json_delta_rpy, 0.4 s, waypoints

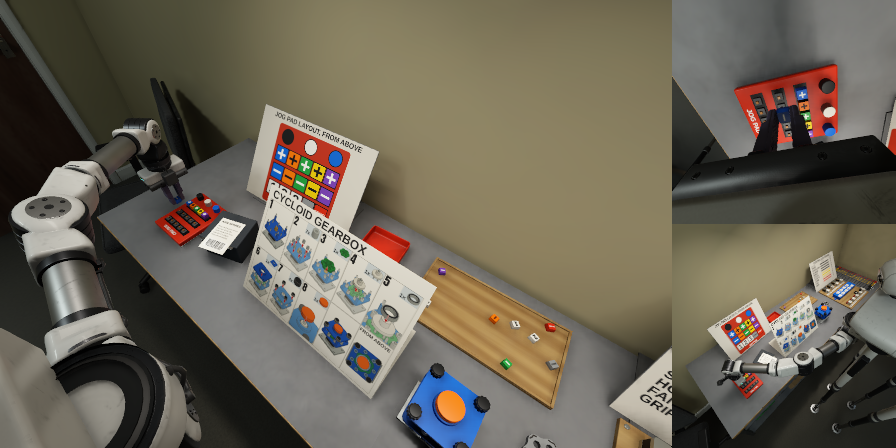R 559 604 86, 1 -1 -100, 100 0 1, 17. Base. Camera 336 -193 727, 53 42 -74, 64 -77 2

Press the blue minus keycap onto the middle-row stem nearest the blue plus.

{"arm": {"position": {"x": -5.2, "y": 7.5, "z": -26.5}, "rotation": {"roll": 0.3, "pitch": -0.1, "yaw": 0.1}, "grip": 0.08}, "base": {"forward": 0.0, "left": 0.1, "turn_left": 0.0}}
